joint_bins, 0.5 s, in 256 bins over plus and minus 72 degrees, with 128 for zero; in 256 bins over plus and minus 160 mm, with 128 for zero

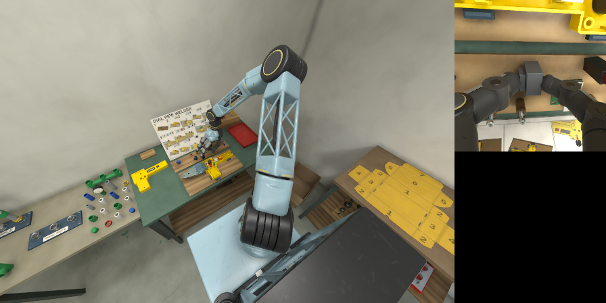R joints 45 53 41 107 -41 38 -74, 678 -115 42, 0 14 -99, -5 99 14, 21, tips 0 -23 176, 30 107 170, 0 21 177, -30 108 170. Torso joints 539. Base. Camera 6 164 875, 55 -32 -77, -51 -86 0

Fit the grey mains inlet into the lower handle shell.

138 120 134 134 131 132 124 10 128 128 128 128 123 131 128 128 128 128 119 133 128 128 128 128
